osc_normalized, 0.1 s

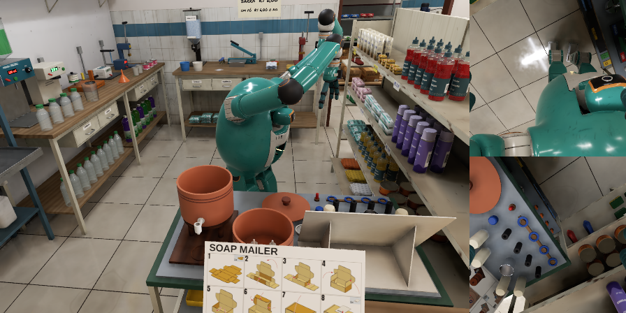R 371 -29 1234, 0 0 -100, 0 100 0, 126, tips 0 -75 146, 12 74 147, -12 74 147. L 254 167 1311, 0 0 -100, 0 -100 0, 126, tips 0 75 145, 12 -74 147, -12 -74 147. Base. Camera 832 -1299 1666, -54 70 -47, 80 60 -4

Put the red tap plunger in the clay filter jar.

[0.002, -0.008, -0.025, 0.000, 0.000, -0.028, -1.00, 0.000, 0.006, 0.000, 0.000, -0.006, 0.000, 0.000, -0.006, 0.000, 0.000, 0.000, 0.000, 0.000, 0.000, 0.000, -1.00, 0.000, -0.013, 0.000, 0.000, 0.013, 0.000, 0.000, 0.013, 0.000, 0.000, 0.000, 0.000]
